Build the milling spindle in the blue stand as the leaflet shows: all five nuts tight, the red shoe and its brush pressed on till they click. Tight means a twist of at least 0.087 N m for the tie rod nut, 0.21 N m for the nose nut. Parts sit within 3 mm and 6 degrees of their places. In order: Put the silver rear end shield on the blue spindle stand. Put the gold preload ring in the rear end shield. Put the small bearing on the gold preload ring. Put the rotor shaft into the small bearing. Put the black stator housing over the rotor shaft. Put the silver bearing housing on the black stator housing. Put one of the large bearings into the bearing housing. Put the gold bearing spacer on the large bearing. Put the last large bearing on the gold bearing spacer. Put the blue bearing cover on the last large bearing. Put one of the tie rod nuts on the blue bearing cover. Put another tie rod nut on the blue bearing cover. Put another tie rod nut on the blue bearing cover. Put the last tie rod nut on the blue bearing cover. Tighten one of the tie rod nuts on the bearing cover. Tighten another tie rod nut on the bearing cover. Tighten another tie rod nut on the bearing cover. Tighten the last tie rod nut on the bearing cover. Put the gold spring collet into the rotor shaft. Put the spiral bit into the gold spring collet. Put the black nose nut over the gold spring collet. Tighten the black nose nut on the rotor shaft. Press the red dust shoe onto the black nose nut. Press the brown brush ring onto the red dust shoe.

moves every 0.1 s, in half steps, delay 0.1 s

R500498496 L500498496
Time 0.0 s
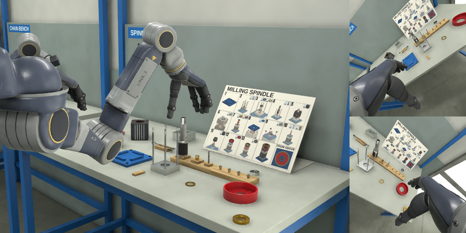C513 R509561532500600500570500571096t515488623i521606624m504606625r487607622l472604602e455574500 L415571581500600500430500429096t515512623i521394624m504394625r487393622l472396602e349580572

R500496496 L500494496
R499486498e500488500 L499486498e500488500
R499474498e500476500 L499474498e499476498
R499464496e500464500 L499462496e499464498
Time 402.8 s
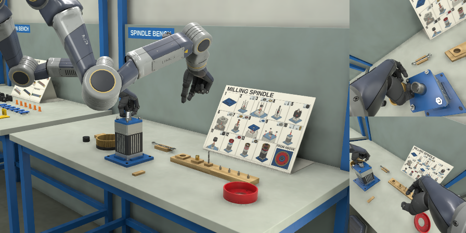C513 R512558570470594517549499587012t515528625i515566625m506544574r490540566l479539560e457540498 L457594651500600501443501418009t518470606i518436608m506456574r490460566l478461559e362544636

Le507466548
Le511464547
hold
hold
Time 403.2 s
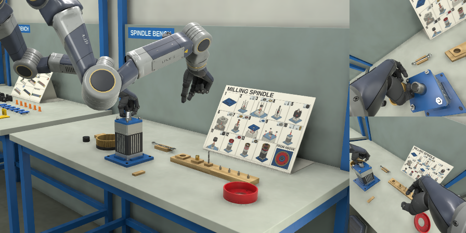C513 R512558570470594517549499587012t515528625i515566625m506544574r490540566l479539560e456540498 L457594651501600501443501418009t518470606i518436608m506456574r490460566l478461559e363538645

hold
Lt500497500i500503500
Lt499495500i500505500
Lt500496500
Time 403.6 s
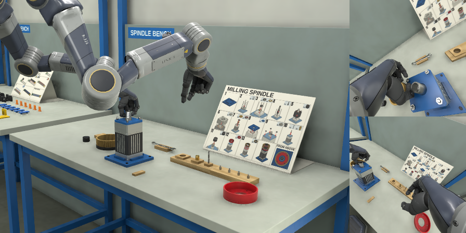C513 R512558570470594517549499587012t515528625i515566625m506544574r490540566l479539560e456540498 L457594651500600501443501418007t518469606i518437608m506456574r490460566l478461559e363538644

Li501505500
Lt500499500i500505500
Lt500499500i501505500
Lt500498500i500500499
Lt500500499i500502498
Lt501496497i501507496m500500498r500500498l501500499
Lt501491495i502512494m500500497r500500497l501500497
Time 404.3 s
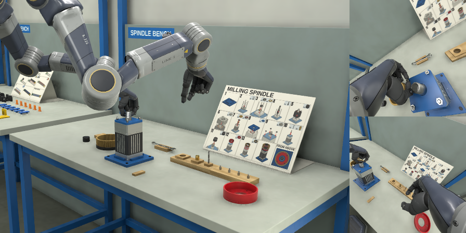C513 R512558570470594517549499587012t515528625i515566625m506544574r490540566l479539560e456540498 L457594651500600501443501418000t518464605i518442608m506456574r490460566l478461559e363538644

Lt501490495i502513493m500500497
Lt501489495m500500497r500500497
Lm500500497r500500497l501499498
Lt503489494i496511493m500500497l501499498
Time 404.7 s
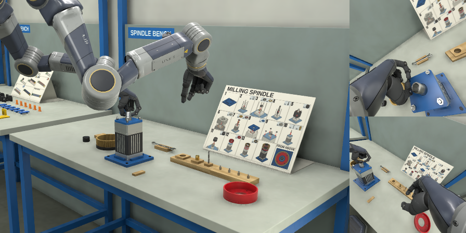C513 R512558571470594517549499587012t515528625i515566625m506544574r490540566l479539560e456540499 L456594652500600501443501418000t516464605i526446607m507456570r490460563l479461556e363538644

Lm500500497r500500497l500499498
hold
Lt505489494m500500497r500500497l500500498
L494502500500504500500
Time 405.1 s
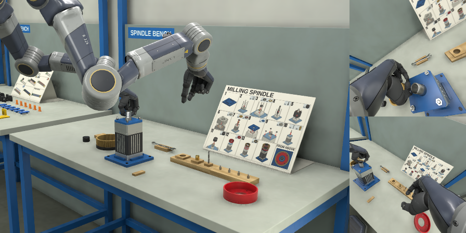C513 R512558570470594517549499587012t515528625i515566625m506544574r490540566l479539560e456540498 L457593651501600501443501418000t516464605i518444609m507456567r490460559l479460554e363538644

L496502500500538500500m500500497r500499498l500499498e476490522
L496504500500576500500
L497504499500592500500e457464550
L497504499501594502500m500499498r499499499l500499499
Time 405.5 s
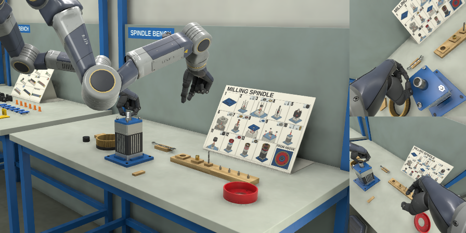C513 R512558570470594517549499587012t515528625i515566625m506544574r490540566l479539560e456540499 L457593652500600500413501452000t517464605i518444608m507456564r490459557l479459552e356534652

L497504499500584500500
L496504500500570500500
L496504500500562500500r500499499
L496504500500560500500
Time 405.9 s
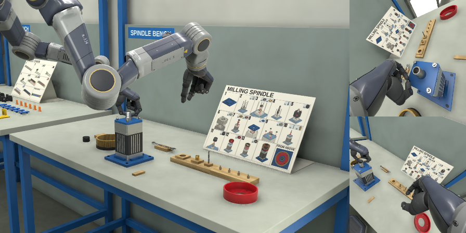C513 R512558571470594517549499587012t515528625i515566625m506544574r490540566l479539560e456540499 L457594652500600500400500505000t517464605i518444608m507455562r490458556l478458551e356522662

L496504500500562500500
L496504501500562500500
L496504501500566500500
L496504500501578502500
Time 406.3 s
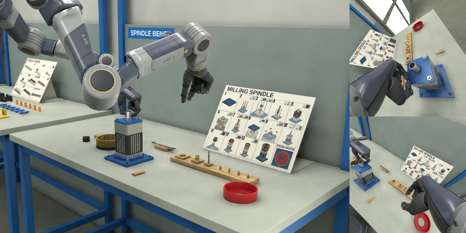C513 R512558570471594517549499587012t515528625i515566625m506544574r490540566l479539560e456540498 L458594651500600500413500550000t518464605i519444608m507455562r490457556l478458551e362521661

L497504499500578500500t502492497i502508496
L497502499499550498500t500498499i500502499
L496502500499520498500t500501500i500499500
L494502500500502500500t500503500i499497500
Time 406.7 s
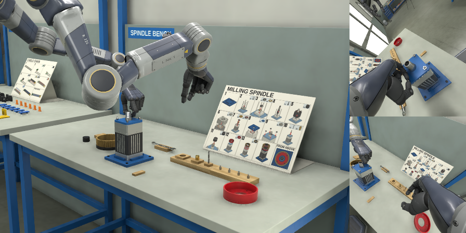C513 R512558570470594517549499587012t515528625i515566625m506544574r490540566l479539560e456540499 L458594651501600500438500578000t518465605i519444608m507455562r490457556l478458551e372520658

L494502500500488500500t500504501i499496500e491498505
L496500501500466500500t500504500i499496500
L496498501500448500500t500501500i499496500m500500501r500500501l500500501
L494498500500438500500m500501506r500500503l501502503
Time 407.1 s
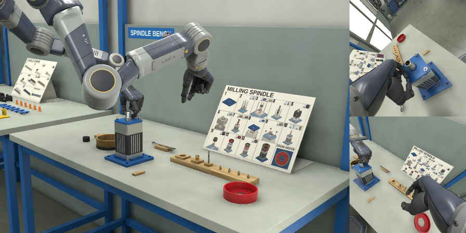C513 R512558570470594517549499587012t515528625i515566625m506544574r490540566l479539560e456540498 L458594651500600500425500567007t518469606i518439608m507455562r490457556l478458551e369520659

L494498500500434500500t500500501r500501504l501503504e455496517
L496498500500432500500m500500506r500502507l500501503e464500511
L496498500499434498500m500500506l500501502e467524491
L497500497499434498500m500500506r500500503l500500502e471542474
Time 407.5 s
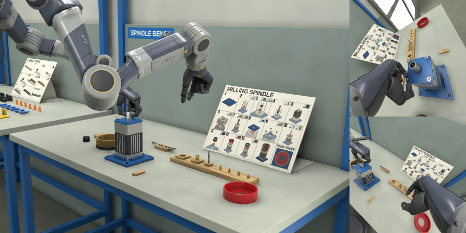C513 R512558571470594517549499587012t515528625i515566625m506544574r490540566l479539560e456540498 L457594652500600500402500518007t518469606i518437608m507456570r490460563l478460555e356523661

L497498499500432500500t500497500i501504500r500500503l501501505
L497500499500426500500t500495500i501505500
L496498501500420500500i501506500
L496500500500412500500i500506500
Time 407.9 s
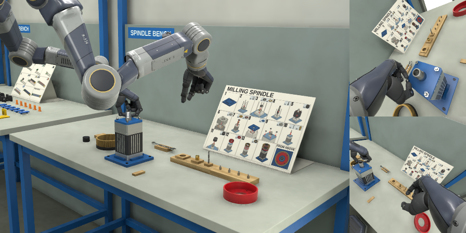C513 R512558571470594517549499587012t515528625i515566625m506544574r490540566l479539560e456540499 L457594651500600499407500464001t518465606i519442608m507456574r490460566l479461560e354534652

L496500500503402501500i500501499e545540445
L494502500503414501500t500501499i501503498
L494502500503450501500t500496497i501507495m500500498r500500498l500500498
L494502500501482502500t501492494i502511493m500500497r500500497
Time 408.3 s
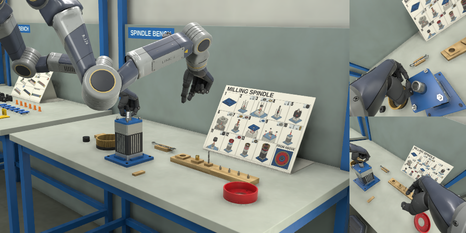C513 R512558570470594517549499587012t515528625i515566625m506544574r490540566l479539560e457540498 L457594651501600500441501419000t518465606i519443608m507456574r490460566l479461560e362540643

L494500500501500502500t501490494i502512493m500500497l501500497
L494500500501518502500t502489494i503513493m500500497r500500497l501499497
L494500500500540500500m500500497r500500497
L494500500500562500500m500500497l500500498e463484531
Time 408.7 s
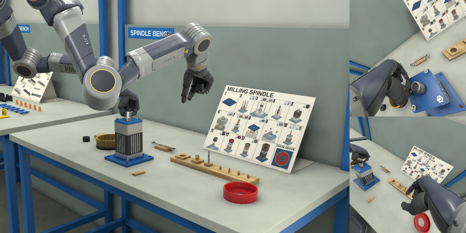C513 R512558570470594517549499587012t515528625i515566625m506544574r490540566l479539560e456540498 L457594651501600500431501428000t519465606i518443608m507456570r490460562l479460556e359540644

L496502500501584502500m500500497r500500497l500500498
L496502500501592502500
L496502500500584500500t500488494m500500497r500499497l500499498e490442559
L496502500500574500500
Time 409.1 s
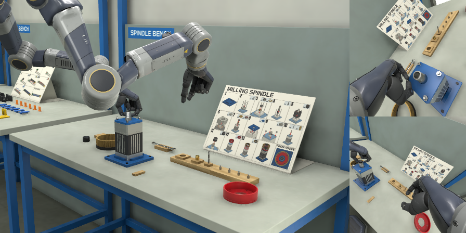C513 R512558571470594517549499587012t515528625i515566625m506544574r490540566l479539560e456540498 L457594651500600501402500481000t519465606i518443608m507456567r490459559l479460554e354530655

L496502500500568500500m500500497r500499498l500499498
L496502501500566500500
L497502503500566500500
L497502503500568500500m500499499r499499499l500499499
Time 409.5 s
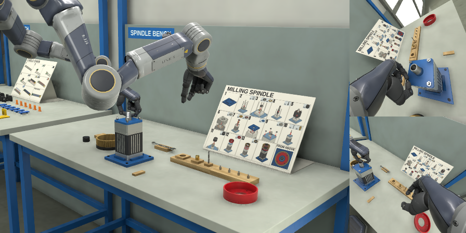C513 R512558570470594517549499587012t515528625i515566625m506544574r490540566l479539560e456540498 L457594651500600501403500525000t517465606i518443608m507456564r490459557l479459552e357523661

L497502503500576500500
L497502503500584500500t502489494
L499502503499568498500t501495497i501506497
L499500503499536498500t500501500i500500501m500501500r501501500l500501500
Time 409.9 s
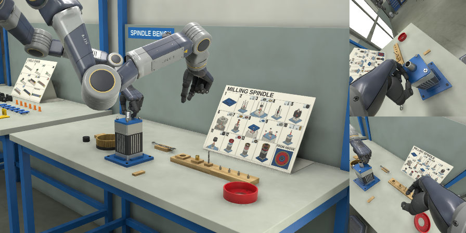C513 R512558570471594517549499587012t515528625i515566625m506544574r490540566l479539560e456540498 L458594651500600501431499572001t518465606i518443608m507455563r490458556l478458551e368522658

Lt499502500i500498500
L497500503500498500500t499503500i500497500
L496498501500480500500t499504501i499496499
L496498500499456498500t500502500i499497500e456508514
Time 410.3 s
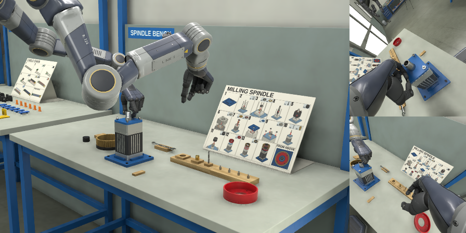C513 R512558571470594517549499587012t515528625i515566625m506544574r490540566l479539560e457540499 L458594651500600500436500577004t517467606i518441608m507456563r491459556l478459551e372521657

L494500500500440500500i499496500m500500502r500500501l501500501
L494500500500432500500i500498500m500501506r500501504
L496498500499428498500l501501505e450516504
L495498498499428498500m499500506r499501506l500501504e458534484
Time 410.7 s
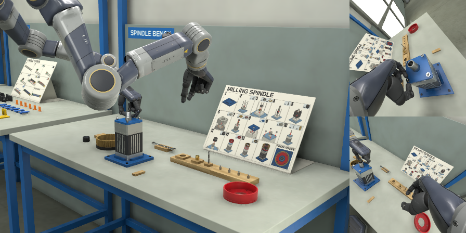C513 R512558570470594517549499587012t515528625i515566625m506544574r490540566l479539560e456540498 L457594652500600501406500534007t517469606i518437608m507457568r491460560l479460553e358524660

L497498497500430500500t500500501m499500505r499500505e469542473
L497498499500430500500i500501500m500500505l500501505
L497498499500424500500t500495500i500505500r500500503
L496498501500416500500t500495500r500500502
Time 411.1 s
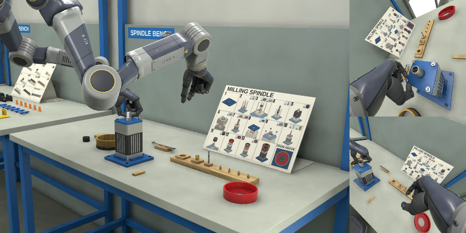C513 R512558571470594517549499587012t515528625i515566625m506544574r490540566l479539560e457540498 L457594651500600500402500481006t517468607i518438608m506457574r490460565l478461559e353533653

L496500500502410499500i501505500m500499501
L496500500503402501500t500498500i501505500e545536443
L496500500501408502500i500501500
L496502500500444500500t500502500i500501499
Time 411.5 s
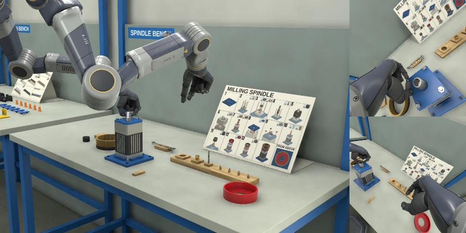C513 R512558570471594517549499587012t515528625i515566625m506544574r490540566l479539560e457540498 L457593651501600500436500423000t517464607i519443609m507456574r490460566l478461560e360541641

Lt501498497i501505496m500500498r500500499l500500498
L494502500t501493495i502510494m500500497r500500497l501500497
L494500500501500502500t501489494i502512493m500500497
L493500498t501490495m500500497r500500497l501499497
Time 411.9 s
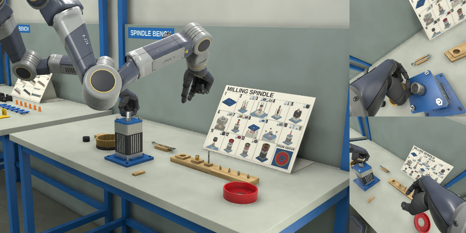C513 R512558571470594517549500587012t515528625i515566625m506544574r490540566l479539560e457540499 L457594651501600500443501418000t518465605i519443608m507456572r490460564l479461558e362542640

L493500498501512502500t501489495i503513493m500500497r500500497
L496502500501548502500m500500497l501499498e470492522
L497502499500582500500m500500497r500500497l500500498
L497504499500592500500m500500497l500500498e459470551
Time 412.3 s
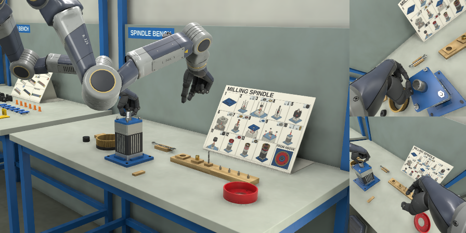C513 R512558570470594517549499587012t515528625i515566625m506544574r490540566l479539560e456540499 L457594651500600501425500434000t519464605i518443608m507456569r490460561l479460555e359541642

L497504499500590500500
L497504499500582500500t500490495m500500497r500499497l500499498
L497504499500576500500
L496504500501572502500
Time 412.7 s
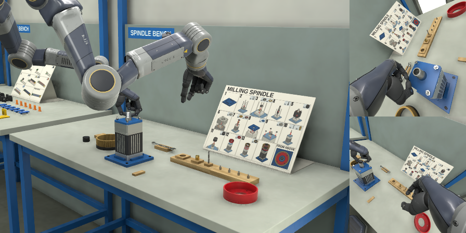C513 R512558571470594517549499587012t515528625i515566625m506544574r490540566l479539560e457540498 L457594651500600500400500499000t519464605i518443608m507456565r490459557l478459552e354530656

L496504500501570502500m500499498r500499499l500499499
L496504501500570500500
L496504501500576500500
L496504501500584500500t499490495i503513492r499499499
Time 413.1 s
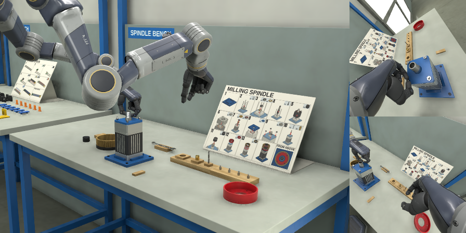C513 R512558570471594517549499587012t515528625i515566625m506544574r490540566l479539560e457540498 L458594651500600501413499550000t519464605i518443608m507455563r490459557l478458551e362525659

L497504499500578500500t500494497i502508495r500499500
L497502499499550498500t500499499i500502499r500501500
Lt500501500i500499500r500501500
L496502501500500500500t500503501i499497500
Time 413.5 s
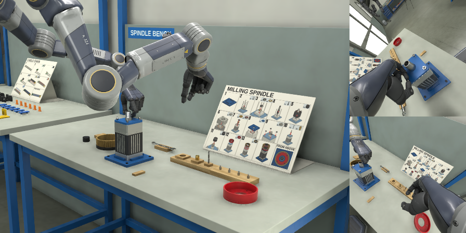C513 R512558570470594517549499587012t515528625i515566625m506544574r490540566l479539560e457540498 L458594651500600501438500578000t519464605i518443608m507455563r490459557l478458551e372522656

L496500501500486500500t500504500i500495500
L496498500500464500500t500504501i500496500e465506509
L496498500500444500500t500501500i500496500m500501502r500500502l500501501
L494498500499432498500t499500501i499498500m500501505r500500504l500500503
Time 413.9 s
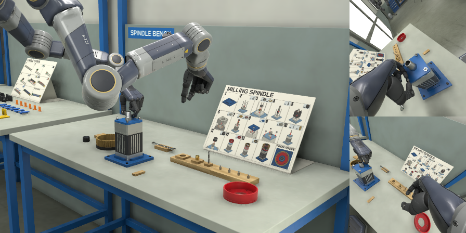C513 R512558571470594517549499587012t515528625i515566625m506544574r490540566l479539560e456540498 L458594652499600501420499561007t519468606i518438608m507455563r490459557l478459552e365524658

L494500500499426498500t499500500m500502507r500499505l500501504
L495498498499424498500m500501507r500501506l500501502e454538481
L497498497499424498500t499501500m499500506l501502504e467552463
L497498499500424500500t499498501i500503500m499499505r500501504l501501505
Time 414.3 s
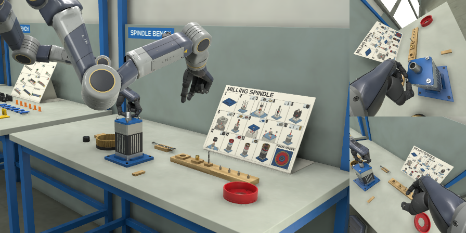C513 R512558571470594517549499587012t515528625i515566625m506544574r490540566l479539560e456540498 L457594651500600500401500516006t518468606i518437608m507457571r490460563l478460555e356528657

L497498499500420500500t500495501i501505500
L498498501500414500500i501505500m500500501
L496500501500408500500t500497500i501506500r500500501
L496500500500402500500t500502500i501505500
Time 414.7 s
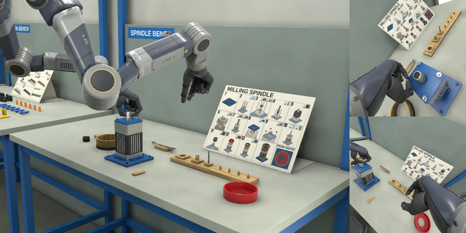C513 R512558570470594517549499587012t515528625i515566625m506544574r490540566l479539560e457540498 L457594651501600500410500456001t518465607i519441608m506457574r490460566l479461560e353539646

L495502498501414502500t500503499i500501499e551512466
L493504498503450501500t501498497i501504497m500500499r500500499l500500499
L494504500501482502500t501492495i501508494m500500497r500500497l500500497
L494502500501500502500t501489494i502512493l501500497
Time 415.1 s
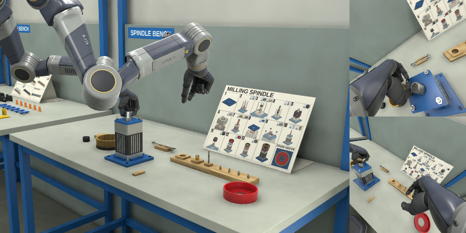C513 R512558570470594517549500587012t515528625i515566625m506544574r490540566l479539560e457540499 L457594651501600500442501419000t518465605i519443607m506457573r490460565l479461559e361543638

L494500500501516502500m500500497r500500497
L494502500501538502500t501489494i502512493m500500497r500500497l501499498
L494502500501562502500m500500497l500500498e465492526
L496502500500584500500m500500497r500500497l500500498
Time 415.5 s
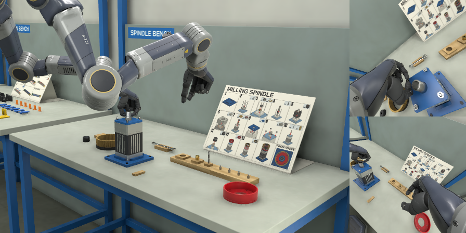C513 R512558570470594517549499587012t515528625i515566625m506544574r490540566l479539560e456540498 L457594651500600501422501437000t517464605i524445607m506457569r490460561l479460556e357543641

L497502499498594501500m500500497r500500497l500500498
L497502499500588500500e489448562
L498502501500578500500t504490495m500500497r500499497l500499498
L498502501501574502500
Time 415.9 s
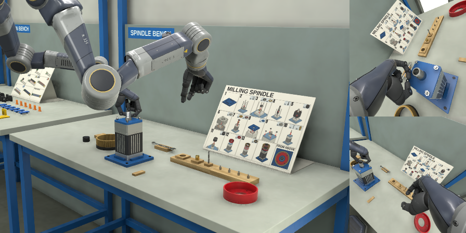C513 R512558571471594517549499587012t515528625i515566625m506544574r490540566l479539560e457540499 L457594651500600500401500490000t516464605i526446607m506457566r490460559l479460554e353536650

L498502501501574502500
L498502501500576500500i495511493m500499498r499499499l500499498
L498502501500582500500
L498502501500588500500
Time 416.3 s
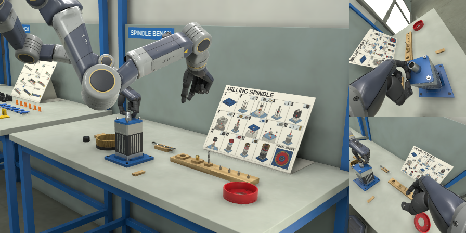C513 R512558570470594517549499587012t515528625i515566625m506544574r490540566l479539560e456540499 L457594651500600501410499544000t517464605i524445608m506456563r490459557l478459552e359528657

L498502501499576498500t503494497i498509494
L498500501497544499500t500499500i501502499m500501501l500500501
L499500503t500501500i502500500r501500500
L498500501500500500500t499503500i502498500
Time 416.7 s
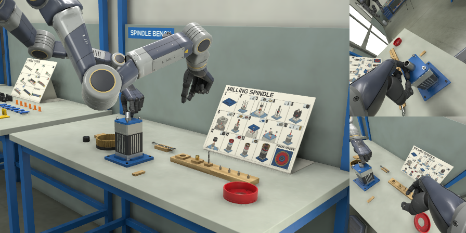C513 R512558570470594517549500587012t515528625i515566625m506544574r490540566l479539560e456540499 L458594651500600500438500578000t518464605i524444608m506456564r490459557l478458552e372523655

L496500500500484500500t499504502i502496500
L493498498500462500500t499504500
L491498499500442500500t500502500i498494500m500500505r500501504l500500501e441518509
L494498500500428500500i496496500m500500506l501503503e438520506
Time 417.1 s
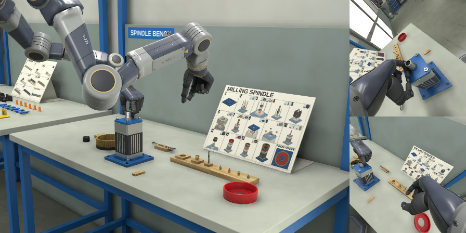C513 R512558571470594517549499587012t515528625i515566625m506544574r490540566l479539560e456540498 L458594652500600500423499564005t517468606i526441608m506457564r491459557l478458552e368525656

L495500498499422498500t501500501i495498500m500500506l501501503e442540483
L497498497499420498500t500500501i495500500m500500505r499500505l500501502e454554462
L497498499500420500500i497500500m500500504l500500502
L498498501500420500500t500496500i498505500m500500504r500500505l500501505
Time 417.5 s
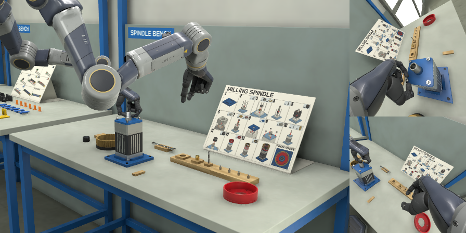C513 R512558571470594517549499587012t515528625i515566625m506544574r490540566l479539560e457540498 L457594651500600500401500511007t517469606i520437608m506457571r490460562l478460555e355533653

L497498499502416499500t500495500
L496498500502412499500i500505500
L496500500500404500500i500505500
L495504498501398502500i500505500
